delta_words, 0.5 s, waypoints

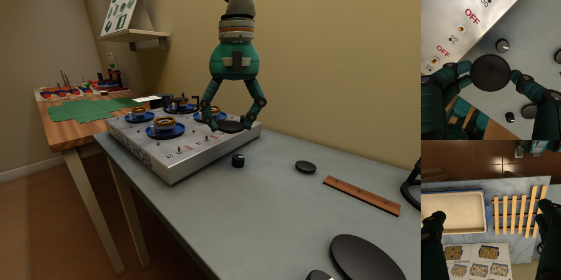R 399 -32 -308, 0 100 1, -71 0 71, 126, tips 0 -75 146, 12 74 147, -12 74 147. L 43 120 331, 0 100 0, 100 0 -1, 52, tips 0 35 145, 12 -34 146, -12 -34 146. Base. Head 45 26. Camera 242, 0 44 90, 100 0 0

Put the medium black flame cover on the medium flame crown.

R right 0 L left 125 up 13 away 81 ccw 4 close 15t500491499i500507499m500507499 B500500500 E499500
